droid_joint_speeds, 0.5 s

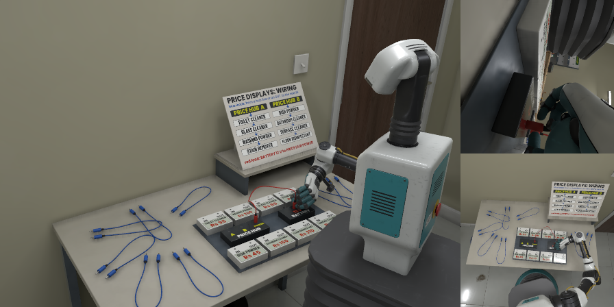R joints 9 46 89 115 -94 -152, 405 -274 46, 54 68 -50, -75 65 8, 9, tips 18 30 107, 18 64 107, 6 44 73, -10 40 64, -21 39 58. Torso joints 351. Base. Camera -234 985 899, 54 -73 -42, -80 -60 2

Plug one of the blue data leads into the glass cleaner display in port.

[-0.03, 0.07, 0.01, 0.07, 0.02, -0.01, 0.90, -0.001, 0.005, -0.001, -0.001, -0.004, 0.000, -0.001, 0.000, 0.008, 0.000, 0.000, 0.003, 0.000, 0.000, 0.000, 0.000, 0.000, 0.000, 0.000]
